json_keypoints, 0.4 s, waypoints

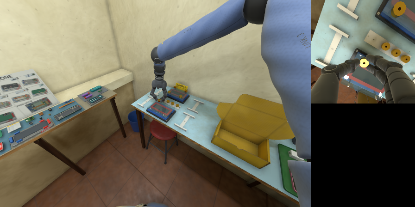R 808 65 67, 0 0 -100, -6 -100 0, 16, tips 0 -20 176, 15 17 178, -15 20 178. Base. Camera 142 8 581, 76 9 -64, 12 -99 0
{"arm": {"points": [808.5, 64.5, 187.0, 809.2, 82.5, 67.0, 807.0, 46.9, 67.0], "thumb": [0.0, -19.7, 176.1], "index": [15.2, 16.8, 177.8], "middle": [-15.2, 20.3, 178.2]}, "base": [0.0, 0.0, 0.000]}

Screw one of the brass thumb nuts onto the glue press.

{"arm": {"points": [808.7, 64.8, 186.1, 816.5, 71.0, 66.1, 800.4, 58.0, 66.2], "thumb": [0.0, -14.0, 174.2], "index": [15.2, 11.6, 175.8], "middle": [-15.2, 14.0, 176.2]}}
